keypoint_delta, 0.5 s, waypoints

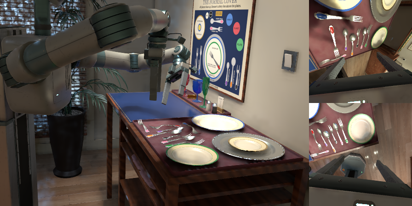R 14 269 1159, 0 100 0, -11 0 -99, 128. L 99 360 1470, -18 74 -65, 49 -51 -71, 128. Base. Camera 532, 1 26 97, 100 -4 0

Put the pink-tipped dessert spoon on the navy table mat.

R500500499499500501499500501 L508437312493616583545502653 B500500500
